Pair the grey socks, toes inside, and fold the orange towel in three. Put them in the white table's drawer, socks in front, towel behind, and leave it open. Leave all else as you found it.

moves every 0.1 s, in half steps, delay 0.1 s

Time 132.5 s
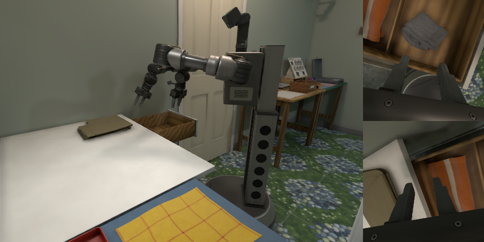C519 R420591614451587488575548545030e505524656 L492587590479594526571496570044e480502521

done
